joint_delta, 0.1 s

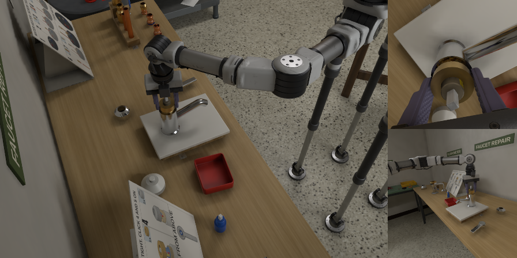R joints -26 96 95 79 83 87 56, 822 -137 161, -1 0 -100, -95 31 1, 50. Torso joints 666. Base. Camera 1055 677 1068, -23 -59 -78, -91 41 -4

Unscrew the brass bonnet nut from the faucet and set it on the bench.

R501502502502502500192490 B500500500
